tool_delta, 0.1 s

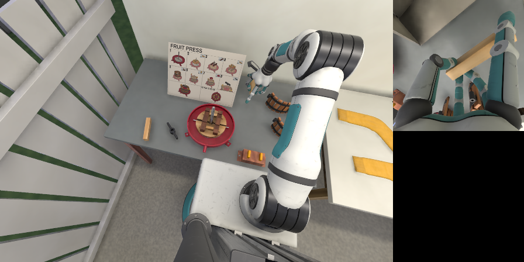R 330 753 616, -13 99 4, 97 14 -19, 22, tips 0 -18 146, 100 -32 140, 10 16 146, -10 17 146, -91 -30 145. Base. Camera 843, 0 91 42, 100 0 0

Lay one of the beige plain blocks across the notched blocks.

R482505462498501493485t500515491i500500500m499487495r501487495l499500499 B500500500
